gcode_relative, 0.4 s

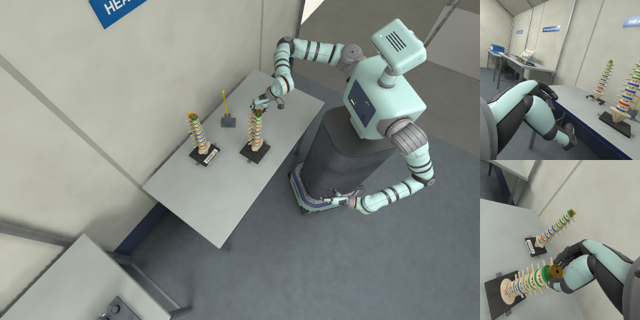R 527 -134 1101, 0 0 -100, 92 -38 0, 24, tips 11 21 104, 20 57 105, 4 57 105. L 296 269 873, 37 -85 -39, -93 -31 -20, 34, tips 13 -7 93, 13 -72 93, 5 -37 62. Base. Camera 771 593 2056, -8 -46 -89, -97 25 -4

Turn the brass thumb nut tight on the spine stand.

T1 G91 G1 X-0.7 Y-0.1 Z-0.3 A0.1 B0.3 C49.2 S23.6
T2 G91 G1 X-0.1 Y0.0 Z0.0 A0.0 B0.0 C0.0 S34.5
